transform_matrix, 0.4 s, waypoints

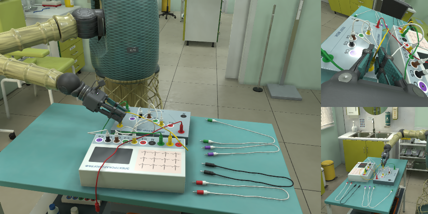R 626 -125 98, 35 79 -50, 91 -41 -1, 12. Camera 1601 -225 664, -85 23 -48, 25 97 2
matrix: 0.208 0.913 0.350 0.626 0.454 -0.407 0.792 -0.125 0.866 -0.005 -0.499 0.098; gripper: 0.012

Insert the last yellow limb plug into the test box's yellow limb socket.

matrix: 0.213 0.913 0.347 0.624 0.465 -0.408 0.786 -0.131 0.859 -0.006 -0.512 0.093; gripper: 0.000
